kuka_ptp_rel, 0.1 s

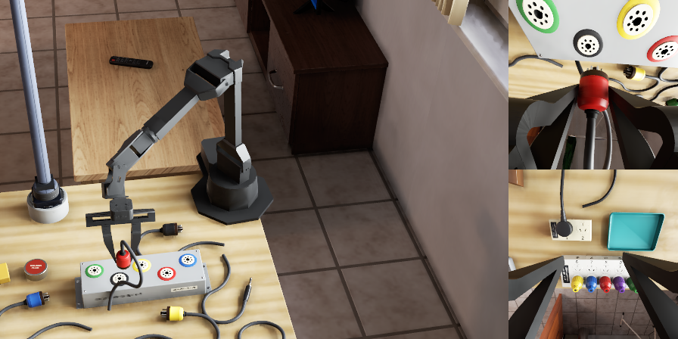R joints 0 -4 99 0 85 1, 396 -470 981, 0 0 -100, 1 100 0, 66. L joints 64 4 112 -38 50 80, 329 140 907, 56 -7 -82, 10 100 -2, 31. Camera 1593 -9 2239, -72 25 -65, 29 96 5

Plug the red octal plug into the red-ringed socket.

L: PTP_REL {A1 0.23, A2 -0.39, A3 -0.41, A4 -1.00, A5 4.68, A6 5.92}
L: GRIP(20.6)
